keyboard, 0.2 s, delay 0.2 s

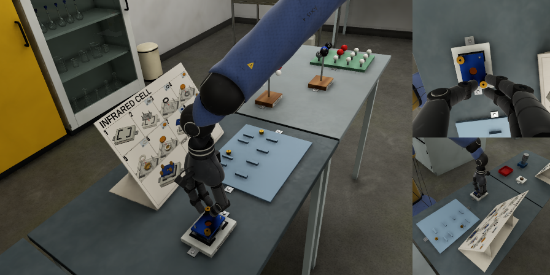R -55 629 595, 0 100 0, -68 0 73, 12, tips 0 -18 177, 15 17 178, -15 17 178. Camera 684, -6 57 82, 100 10 0

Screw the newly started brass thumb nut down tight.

> e2 x12 index 0 -2 0 middle 0 -2 0
